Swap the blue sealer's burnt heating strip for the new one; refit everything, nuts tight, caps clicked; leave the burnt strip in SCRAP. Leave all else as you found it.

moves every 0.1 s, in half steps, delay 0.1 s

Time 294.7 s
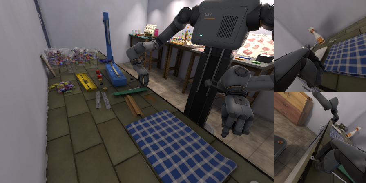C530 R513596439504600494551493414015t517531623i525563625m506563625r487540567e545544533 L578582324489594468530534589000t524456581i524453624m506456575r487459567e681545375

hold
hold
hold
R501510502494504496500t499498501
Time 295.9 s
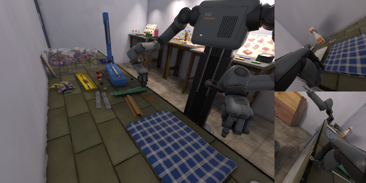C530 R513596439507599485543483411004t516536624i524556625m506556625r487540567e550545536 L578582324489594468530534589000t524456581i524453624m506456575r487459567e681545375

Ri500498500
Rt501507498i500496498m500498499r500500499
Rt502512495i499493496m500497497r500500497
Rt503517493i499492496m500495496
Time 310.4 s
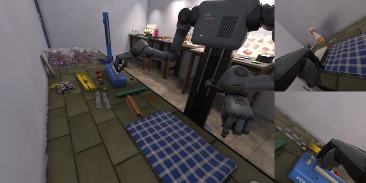C530 R472577448465593492414465464000t517540623i524556624m506551625r486543556e577564515 L578582324489594468530534589000t524456581i524453624m506456575r487459567e681545375

R500508500503500501500
R500506500503500501500
hold
hold
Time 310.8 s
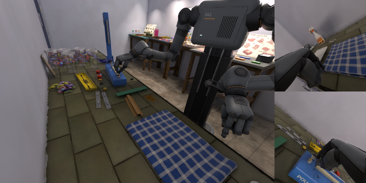C530 R472578448464593494414465463000t517540623i524556624m506551625r486543556e577564514 L578582324489594468530534589000t524456581i524453624m506456575r487459567e681545375

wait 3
R500500500499498498500
R500502500497498499500
hold
R501502502497500499500
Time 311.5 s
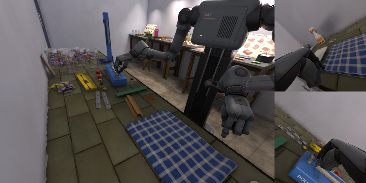C530 R472579448465593493414465462000t517540623i524556624m506551625r486543556e577564515 L578582324489594468530534589000t524456581i524453624m506456575r487459567e681545375

R501502502
R501504502497500499500
R500508500497500499500
R498510501497500499500
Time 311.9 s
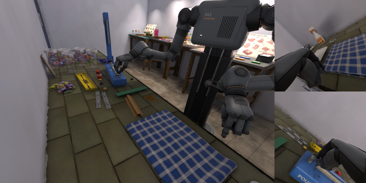C530 R472579448466593491414465463000t517540623i524556624m506551625r486543556e577564515 L578582324489594468530534589000t524456581i524453624m506456575r487459567e681545375

R498510501
R501510502497500499500
R500508500
R500504500
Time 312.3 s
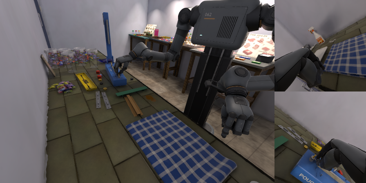C530 R472582448466594490414465463000t517540623i524556624m506551625r486543556e578564515 L578582324489594468530534589000t524456581i524453624m506456575r487459567e681545375

Rm500498499
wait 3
Rt501505499i500496499m500499500
Rt500499500i500499500m500499500
Ri500501500m500501500
Rt500498500i500501500m500502500
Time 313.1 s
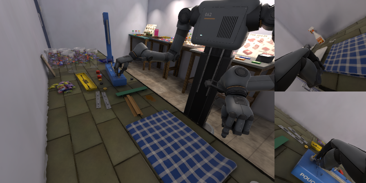C530 R472582448466594489414465463000t517539623i524557625m506551625r486543556e578564515 L578582324489594468530534589000t524456581i524453624m506456575r487459567e681545375

Rt500498500i500502500m500503500
Rt500497500i500503500m500504500
Rt500493500i501507500m500512500r500498504
R500500500m500513500r500497506
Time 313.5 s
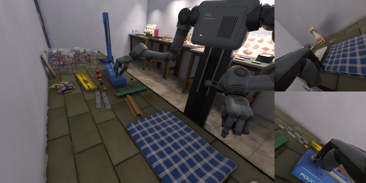C530 R472582448467594489414465463004t517537623i525560625m506554624r486543557e578564515 L578582324489594468530534589000t524456581i524453624m506456575r487459567e681545375

Ri500503500m500508500r500498507
Rt500496501i500499500m500501500r500499506
Rt500495501i500498500r500500504
hold
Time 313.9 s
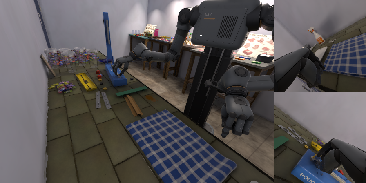C530 R472582448466594489414465463014t517534623i525565625m506564624r487540564e578564515 L578582324489594468530534589000t524456581i524453624m506456575r487459567e681545375

Rt500494501r500500501
Rr500500501
hold
R500494500t500495501
R500478500
R501460497
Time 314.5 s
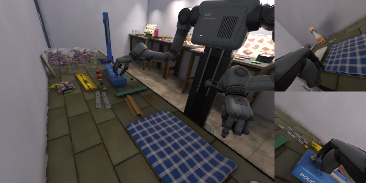C530 R472581448467594489414465463018t517529624i525563625m506563624r487540567e578564515 L578582324489594468530534589000t524456581i524453624m506456575r487459567e681545375

R503448492t500502500
R509460473500500496500t500498499i500505500m500505500
R516488448503500490500
R525514421506500487500t500497500e465498467
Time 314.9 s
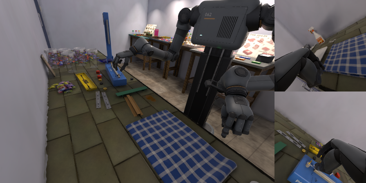C530 R473572444468594489413467463021t517528624i525565625m506565624r487540567e574564511 L578582324489594468530534589000t524456581i524453624m506456575r487459567e681545375

R531530399506500483500e458496459
R535536389505502481500e456494444
R538536384505502481500e455490436
R537536382505500481500e449482436
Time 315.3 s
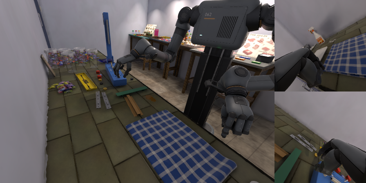C530 R479578426479598493410478463026t517525624i525568625m506568624r487540567e567563503 L578582324489594468530534589000t524456581i524453624m506456575r487459567e681545375

R539536381505500481500e448478430
R535534389505502481500e451474431
R534532401504502483500e462472431
R526526421503500486500e467472444
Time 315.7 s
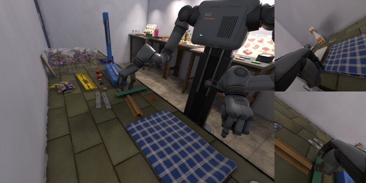C530 R488587398494600498407494464026t517525624i525568625m506568624r487540567e554557485 L578582324489594468530534589000t524456581i524453624m506456575r487459567e681545375

R519518445503500490500e476478462
R510508470
R504502490499500498500
hold
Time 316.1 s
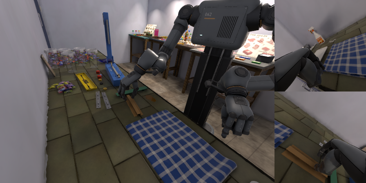C530 R492591388500600501407500464026t517525624i525568625m506568624r487540567e551554479 L578582324489594468530534589000t524456581i524453624m506456575r487459567e681545375

hold
R499500498
hold
hold
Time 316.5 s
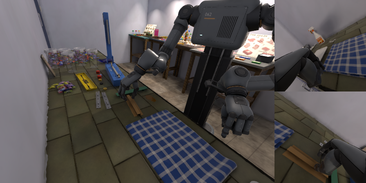C530 R492591388500600500407500464026t517525624i525568625m506568624r487540567e551554479 L578582324489594468530534589000t524456581i524453624m506456575r487459567e681545375

hold
R510506503
R518514502
R516522502
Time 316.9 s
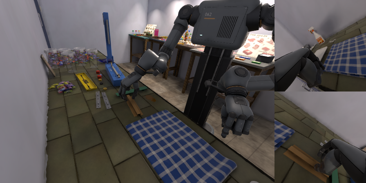C530 R493592388500600500407500464026t517525624i525568625m506568624r487540567e552554479 L578582324489594468530534589000t524456581i524453624m506456575r487459567e681545375

R509526501
R504526500
R502522499
R500512500
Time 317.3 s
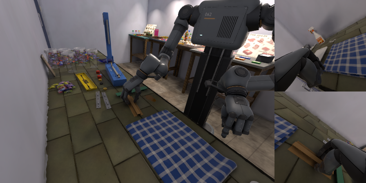C530 R495596388500600500407500464027t516525624i525568625m506568624r487540567e554555480 L578582324489594468530534589000t524456581i524453624m506456575r487459567e681545375

hold
hold
hold
hold
hold
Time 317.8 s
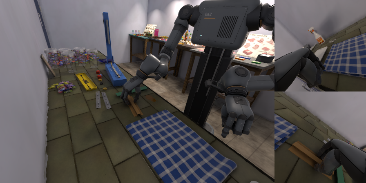C530 R495596388500600500407500464026t516526624i525568625m506568624r487540567e554555480 L578582324489594468530534589000t524456581i524453624m506456575r487459567e681545375

R500508504t501504500i500497500m500498501
R500506504t500506500i500495500m500496500
R500506504t500506500i500499500m500495500
R501506504t500506500m500495500
Rt501500500m500495500
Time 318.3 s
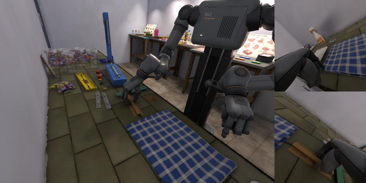C530 R495596388500600500407500464019t517530624i525568625m506563624r487540567e554555480 L578582324489594468530534589000t524456581i524453624m506456575r487459567e681545375

Rm500495500
Rt500499500m500498500
R499506503t500507498i500496499m500499499r500500499
R501504502t501512497i499494498m500497498r500500497
R501494502t501516496i499492498m500495498
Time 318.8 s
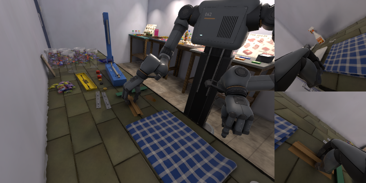C530 R495596388500600500407500464018t517530624i525568625m506560625r487540567e554556480 L578582324489594468530534589000t524456581i524453624m506456575r487459567e681545375

R499482503t501513497m500494498r500500497
R498472501500498500500t501510497m500493497r500500497
R500472500m500492496r500500497
R500482500r500500497
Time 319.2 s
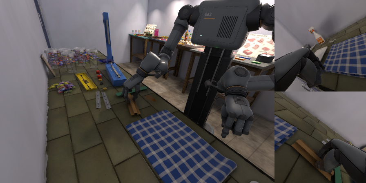C530 R495593389500600500407500464012t517535623i525564624m506561625r487540563e554555480 L578582324489594468530534589000t524456581i524453624m506456575r487459567e681545375

Rt500509497m500493497r500500497
hold
Rr500501498
hold
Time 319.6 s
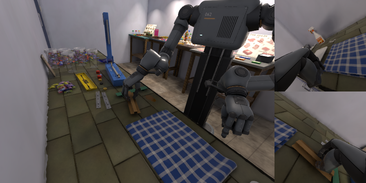C530 R495591389501600500407500463012t517534623i525564624m506561624r487540559e553555480 L578582324489594468530534589000t524456581i524453624m506456575r487459567e681545375

hold
R500482500r500501499
R499462503
R495440515
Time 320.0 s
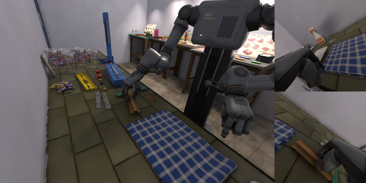C530 R495587389500600500407500463012t517534623i525564624m506561624r487542557e553555480 L578582324489594468530534589000t524456581i524453624m506456575r487459567e681545375

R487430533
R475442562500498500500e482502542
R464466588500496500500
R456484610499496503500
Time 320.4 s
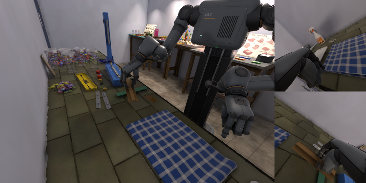C530 R492576398500600500407500463011t517534623i525563624m506560624r487542557e551555484 L578583324489594468530534589000t524456581i524453624m506456575r487459567e681545375

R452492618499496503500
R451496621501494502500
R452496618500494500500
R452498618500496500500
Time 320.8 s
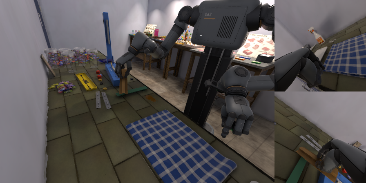C530 R481574423499600499409498459009t518536623i525560623m506561624r487542557e551557502 L578582324489594468531534589000t524456581i524453624m506456575r487459567e681545375

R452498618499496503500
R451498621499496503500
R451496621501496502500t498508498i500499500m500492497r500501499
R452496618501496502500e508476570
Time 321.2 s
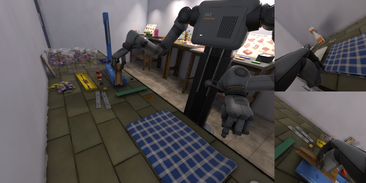C530 R471574449498600498410497456008t518536623i525560623m506561624r487542557e553555519 L578582324489594468530534589000t524456581i524453624m506456575r487459567e681545375

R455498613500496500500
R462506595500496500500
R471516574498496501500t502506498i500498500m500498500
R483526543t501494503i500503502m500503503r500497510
